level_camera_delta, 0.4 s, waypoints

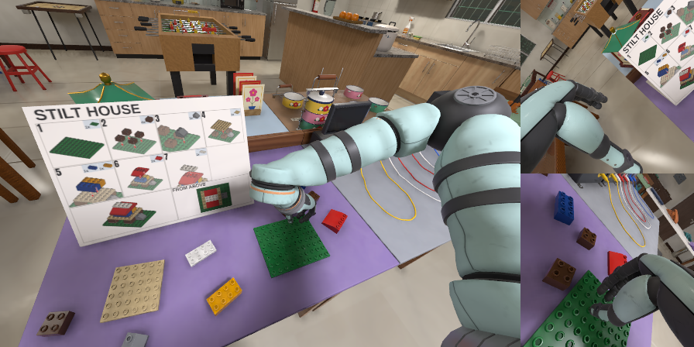R 132 411 271, 0 100 0, 93 0 37, 14, tips 12 26 104, 18 53 105, 3 53 105. L -406 89 34, 0 100 0, 34 0 -94, 81, tips 13 10 103, 18 -89 104, 3 -90 105. Base. Head -21 29. Camera 1243, 7 69 72, 99 -10 0

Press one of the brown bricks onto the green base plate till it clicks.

R493489540500476500539t500479500i500521500m500520500 L500500500 B500500500 E501500
